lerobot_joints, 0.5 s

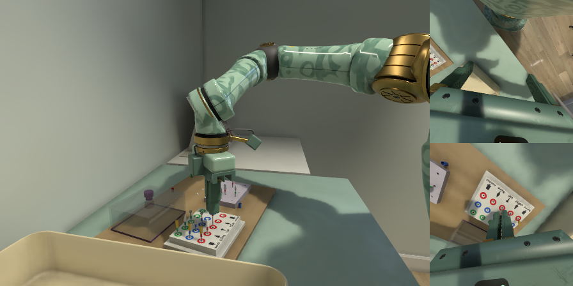R joints -51 105 46 117 114 -86 65, 421 -384 82, 0 0 -100, 1 100 0, 4. L joints 134 13 -81 119 -89 107 -106, 285 1 319, 0 0 -100, 0 100 0, 110. Torso joints 253. Base. Camera 611 65 335, -39 -89 -24, -92 40 0
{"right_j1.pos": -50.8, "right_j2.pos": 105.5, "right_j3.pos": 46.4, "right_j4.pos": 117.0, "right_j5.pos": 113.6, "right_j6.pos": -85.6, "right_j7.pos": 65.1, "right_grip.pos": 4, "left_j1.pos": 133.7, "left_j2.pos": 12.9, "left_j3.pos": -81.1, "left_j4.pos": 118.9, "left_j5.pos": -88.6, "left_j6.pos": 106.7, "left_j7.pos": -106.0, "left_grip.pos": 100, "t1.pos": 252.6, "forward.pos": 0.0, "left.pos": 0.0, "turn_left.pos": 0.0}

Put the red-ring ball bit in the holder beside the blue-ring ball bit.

{"right_j1.pos": -49.1, "right_j2.pos": 107.3, "right_j3.pos": 41.3, "right_j4.pos": 116.4, "right_j5.pos": 111.5, "right_j6.pos": -80.7, "right_j7.pos": 63.6, "right_grip.pos": 0, "left_j1.pos": 133.7, "left_j2.pos": 12.9, "left_j3.pos": -81.0, "left_j4.pos": 118.9, "left_j5.pos": -88.6, "left_j6.pos": 106.7, "left_j7.pos": -106.0, "left_grip.pos": 100, "t1.pos": 252.4, "forward.pos": 0.0, "left.pos": 0.1, "turn_left.pos": 0.0}
